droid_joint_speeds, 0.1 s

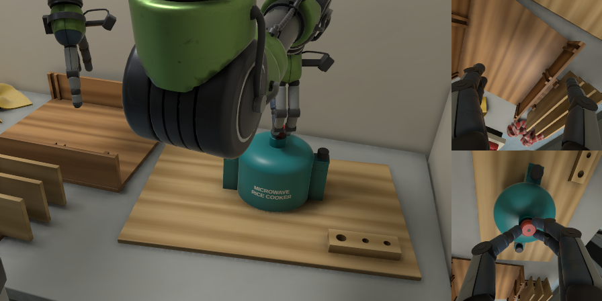R joints 27 -1 98 18 -67 147, 466 -389 958, -9 -1 -100, -99 -6 9, 15, tips 0 -15 144, 12 16 146, -12 17 146. L joints -21 42 40 18 -112 29, 600 -11 987, 8 -2 -100, -99 -11 -8, 126, tips 0 75 145, 12 -74 147, -12 -74 147. Torso joints 816. Base. Camera -244 -228 1340, 85 -8 -52, -7 -100 3

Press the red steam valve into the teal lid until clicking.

[0.00, 0.01, -0.12, 0.01, 0.10, -0.04, 1.00, 0.000, -0.011, 0.010, 0.000, 0.000, 0.000, 0.000, 0.000, 0.000, 0.00, 0.02, -0.04, 0.00, 0.02, -0.01, 0.00, 0.000, 0.000, 0.000, 0.000, 0.000, 0.000, 0.000, 0.000, 0.000, -0.001, 0.000, 0.000, 0.00]
